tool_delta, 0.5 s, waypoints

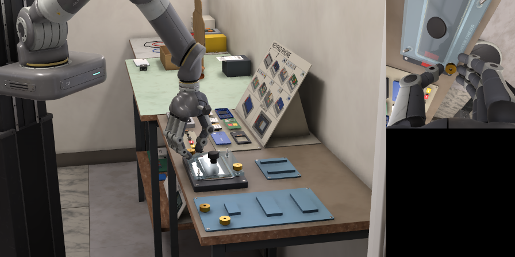R -23 660 1780, 0 100 0, -87 0 -49, 30, tips 0 -28 176, 30 25 178, 0 25 178, -30 25 178. Camera 1523, -1 32 95, 100 2 0

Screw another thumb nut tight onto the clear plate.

R499500501500500378501t500500500i500500500m500500500r500500500
